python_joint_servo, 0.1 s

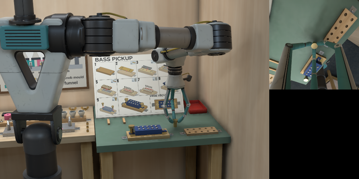R joints 81 67 -100 105 81 -73 -154, 525 -407 42, 0 0 -100, -97 -25 0, 20, tips 0 -15 198, 14 9 199, -14 8 199. Torso joints 440. Base. Camera -1154 -473 653, 95 13 -27, 13 -99 -3
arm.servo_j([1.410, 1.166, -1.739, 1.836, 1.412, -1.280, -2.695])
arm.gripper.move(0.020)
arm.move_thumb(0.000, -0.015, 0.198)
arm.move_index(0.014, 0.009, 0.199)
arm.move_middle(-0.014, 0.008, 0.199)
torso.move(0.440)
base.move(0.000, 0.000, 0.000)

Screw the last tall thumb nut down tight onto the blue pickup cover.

arm.servo_j([1.445, 1.232, -1.717, 1.981, 1.415, -1.343, -2.649])
arm.gripper.move(0.005)
arm.move_thumb(0.000, -0.003, 0.195)
arm.move_index(-0.002, -0.002, 0.192)
arm.move_middle(0.003, -0.001, 0.193)
